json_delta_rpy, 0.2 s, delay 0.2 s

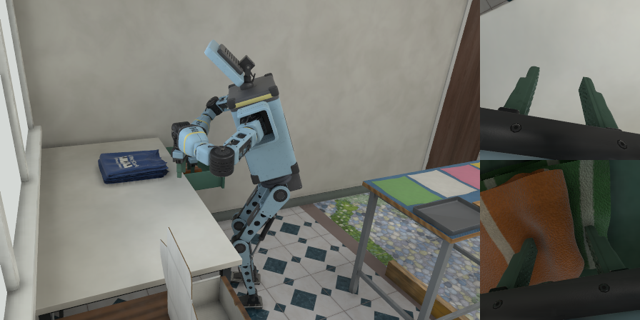R 391 -276 699, 5 -10 -99, -42 90 -11, 59. L 368 315 981, 1 0 -100, 17 99 1, 49. Base. Camera 147 1921 1769, -3 -91 -40, -100 0 6

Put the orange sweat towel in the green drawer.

{"right": {"position": {"x": 0.0, "y": -0.1, "z": -1.6}}}
